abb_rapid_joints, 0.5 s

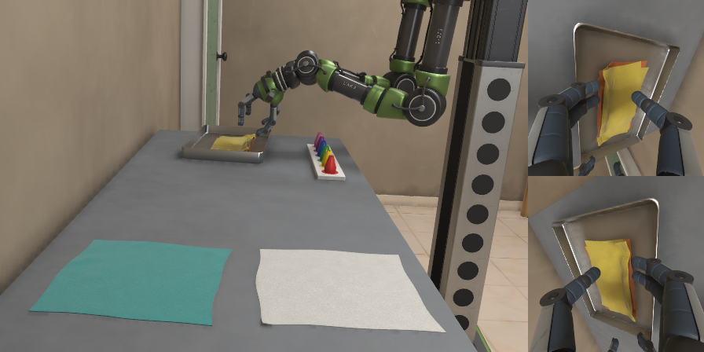R joints -23 -2 109 -30 -49 -146, 575 -80 94, 42 0 -91, -91 5 -42, 44, tips 0 -31 146, 12 30 147, -12 30 147. L joints -19 -4 111 -27 -48 -150, 572 112 95, 42 1 -91, 91 6 42, 44, tips 0 31 146, 12 -30 147, -12 -30 147. Torso joints 675. Base. Camera 398 1665 397, 8 -96 -28, -99 -10 5
T_ROB_R: MoveAbsJ [-23.2,-1.8,109.2,-30.4,-48.8,-146.3], vmax, fine, tool0;
T_ROB_R: g_MoveTo 43.9;
T_ROB_R: Set_thumb [0.0,-30.9,145.8];
T_ROB_R: Set_index [11.5,30.2,146.9];
T_ROB_R: Set_middle [-11.5,30.2,146.6];
T_ROB_L: MoveAbsJ [-19.0,-3.5,111.3,-26.9,-47.9,-150.4], vmax, fine, tool0;
T_ROB_L: g_MoveTo 43.8;
T_ROB_L: Set_thumb [0.0,30.8,145.8];
T_ROB_L: Set_index [11.5,-30.1,146.8];
T_ROB_L: Set_middle [-11.5,-30.0,146.8];
Set_torso [675.2];
Set_base [0.0,0.0,0.0];

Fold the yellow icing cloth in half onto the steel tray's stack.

T_ROB_R: MoveAbsJ [-23.2,-1.7,109.4,-30.2,-49.1,-146.6], vmax, fine, tool0;
T_ROB_R: g_MoveTo 44.1;
T_ROB_R: Set_thumb [0.0,-30.9,145.7];
T_ROB_R: Set_index [11.5,30.3,146.8];
T_ROB_R: Set_middle [-11.5,30.3,146.5];
T_ROB_L: MoveAbsJ [-18.4,-2.4,110.7,-25.4,-49.2,-151.8], vmax, fine, tool0;
T_ROB_L: g_MoveTo 21.8;
T_ROB_L: Set_thumb [0.0,17.8,145.8];
T_ROB_L: Set_index [11.5,-18.1,146.8];
T_ROB_L: Set_middle [-11.5,-18.0,146.8];
